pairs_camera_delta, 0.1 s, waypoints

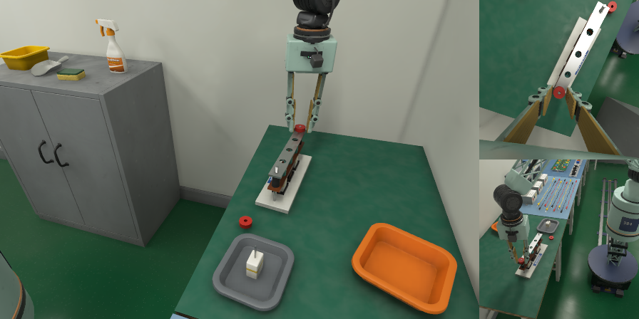R 180 -108 890, 0 83 56, -100 -5 8, 39. Base. Camera 543, 0 -83 -56

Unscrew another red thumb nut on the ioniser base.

position x=+0 y=+0 z=+0 rotation rx=+0.0 ry=-0.1 rz=+0.0 grip=-39 | base forward=+0 left=+0 turn_left=+0.0
